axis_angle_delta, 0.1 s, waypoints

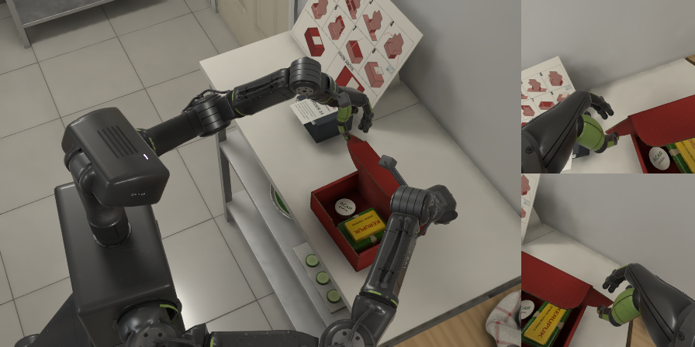R 648 -41 1041, -3 25 -97, 99 17 1, 32, tips 15 23 124, 24 70 125, 6 70 125, -10 40 66, -21 39 59. L 607 216 1042, 7 -27 -96, -96 -30 1, 32, tips 15 -23 124, 23 -70 126, 6 -71 125, -10 -41 67, -21 -39 59. Base. Camera 89 -696 2244, 18 58 -80, 95 -32 -2

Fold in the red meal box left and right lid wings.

right position: -0.3 0.6 -2.7; rotation: 0.25 -0.93 -0.27 0.7; gripper: 3.2; thumb: 0.0 -0.1 0.0; index: 0.0 0.0 0.0; middle: 0.0 -0.1 -0.1; ring: 0.0 0.0 0.0; little: 0.1 0.0 0.1
left position: -0.1 -0.6 -2.5; rotation: -0.02 -0.87 0.50 1.1; gripper: 3.3; thumb: 0.0 0.0 0.0; ring: 0.0 0.0 0.0; little: 0.1 0.0 -0.1
base: 0.0 0.0 0.0
